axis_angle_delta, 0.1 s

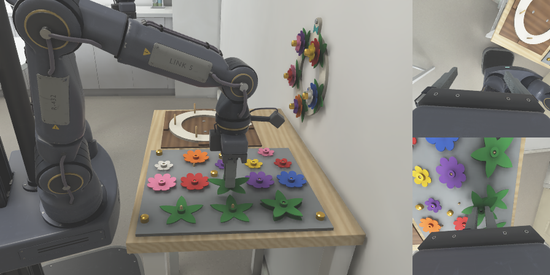R 391 -354 67, 0 0 -100, -31 -95 0, 16. L 299 277 252, 0 0 -100, 0 -100 0, 110. Base. Camera 127 -875 473, 33 82 -47, 93 -37 1

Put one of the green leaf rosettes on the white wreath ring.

right position: 1.0 5.2 0.5; gripper: 1.6
left position: 0.0 0.0 0.0; rotation: -0.67 0.74 0.04 0.1
base: 0.0 0.0 0.0
